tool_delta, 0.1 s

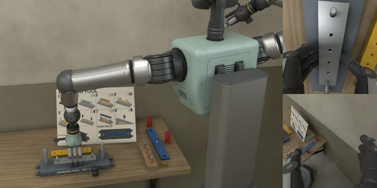R 423 475 1936, -63 62 47, 51 -14 85, 126, tips 0 -75 145, 23 74 147, 0 74 147, -23 74 147. L -311 1060 1607, 0 100 -1, -21 1 98, 46, tips 0 32 145, 23 -32 147, 0 -32 147, -23 -32 147. Base. Camera 1106, 0 41 91, 100 -1 0

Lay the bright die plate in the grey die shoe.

R500500500500500500500 L499499489500500500503t500503500i500498500m500498500r500498500 B500500500
